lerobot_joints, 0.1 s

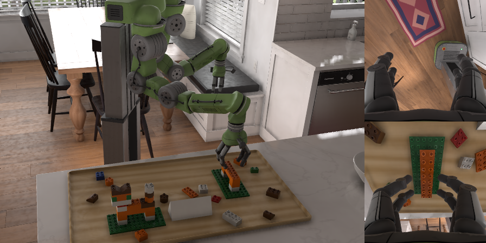R joints 26 -14 86 34 130 135 -104, 471 -391 103, 0 0 -100, -89 -45 0, 52, tips 19 -34 147, 18 34 146, -18 34 146, -18 -34 146. L joints 40 -38 71 82 64 -153 114, 316 397 73, 0 0 -100, 0 -100 0, 126, tips 18 74 147, 18 -74 147, -18 -74 147, -18 74 147. Torso joints 813. Base. Camera 530 -1779 982, -17 87 -46, 98 20 3
{"right_j1.pos": 26.4, "right_j2.pos": -13.7, "right_j3.pos": 85.9, "right_j4.pos": 34.2, "right_j5.pos": 129.8, "right_j6.pos": 134.8, "right_j7.pos": -103.6, "right_grip.pos": 41, "right_thumb_x.pos": 18.6, "right_thumb_y.pos": -34.2, "right_thumb_z.pos": 146.6, "right_index_x.pos": 18.4, "right_index_y.pos": 33.8, "right_index_z.pos": 146.5, "right_middle_x.pos": -18.4, "right_middle_y.pos": 33.9, "right_middle_z.pos": 146.0, "right_ring_x.pos": -18.4, "right_ring_y.pos": -33.9, "right_ring_z.pos": 146.4, "left_j1.pos": 40.3, "left_j2.pos": -38.4, "left_j3.pos": 70.7, "left_j4.pos": 82.4, "left_j5.pos": 64.4, "left_j6.pos": -153.0, "left_j7.pos": 114.0, "left_grip.pos": 100, "left_thumb_x.pos": 18.4, "left_thumb_y.pos": 74.0, "left_thumb_z.pos": 146.6, "left_index_x.pos": 18.4, "left_index_y.pos": -74.1, "left_index_z.pos": 146.5, "left_middle_x.pos": -18.4, "left_middle_y.pos": -74.1, "left_middle_z.pos": 146.5, "left_ring_x.pos": -18.4, "left_ring_y.pos": 74.1, "left_ring_z.pos": 146.5, "t1.pos": 813.0, "forward.pos": 0.0, "left.pos": 0.0, "turn_left.pos": 0.0}

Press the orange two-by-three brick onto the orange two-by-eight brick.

{"right_j1.pos": 22.6, "right_j2.pos": -15.9, "right_j3.pos": 88.1, "right_j4.pos": 37.3, "right_j5.pos": 125.8, "right_j6.pos": 140.5, "right_j7.pos": -108.8, "right_grip.pos": 42, "right_thumb_x.pos": 18.5, "right_thumb_y.pos": -34.3, "right_thumb_z.pos": 146.8, "right_index_x.pos": 18.4, "right_index_y.pos": 34.9, "right_index_z.pos": 146.4, "right_middle_x.pos": -18.4, "right_middle_y.pos": 34.7, "right_middle_z.pos": 146.0, "right_ring_x.pos": -18.4, "right_ring_y.pos": -34.6, "right_ring_z.pos": 146.7, "left_j1.pos": 40.3, "left_j2.pos": -38.7, "left_j3.pos": 71.5, "left_j4.pos": 82.1, "left_j5.pos": 64.7, "left_j6.pos": -153.4, "left_j7.pos": 114.4, "left_grip.pos": 100, "left_thumb_x.pos": 18.4, "left_thumb_y.pos": 74.0, "left_thumb_z.pos": 146.6, "left_index_x.pos": 18.4, "left_index_y.pos": -74.1, "left_index_z.pos": 146.5, "left_middle_x.pos": -18.4, "left_middle_y.pos": -74.1, "left_middle_z.pos": 146.5, "left_ring_x.pos": -18.4, "left_ring_y.pos": 74.1, "left_ring_z.pos": 146.5, "t1.pos": 810.5, "forward.pos": 0.0, "left.pos": 0.0, "turn_left.pos": 0.0}
